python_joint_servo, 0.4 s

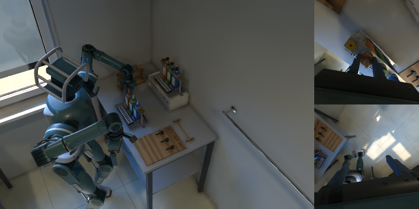R joints -10 134 37 95 -44 104 -151, 362 -317 518, 0 0 -100, 0 -100 0, 110. L joints 88 107 -101 128 -98 79 -93, 261 442 157, 0 0 -100, 91 -41 0, 32. Torso joints 449. Base. Camera 612 -1075 1640, -7 69 -72, 99 11 1
right.servo_j([-0.167, 2.335, 0.640, 1.653, -0.760, 1.808, -2.635])
right.gripper.move(0.110)
left.servo_j([1.533, 1.865, -1.760, 2.230, -1.706, 1.383, -1.617])
left.gripper.move(0.032)
torso.move(0.449)
base.move(0.000, 0.000, 0.000)

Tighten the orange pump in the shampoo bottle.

left.servo_j([1.516, 1.864, -1.747, 2.229, -1.703, 1.378, -1.723])
left.gripper.move(0.021)
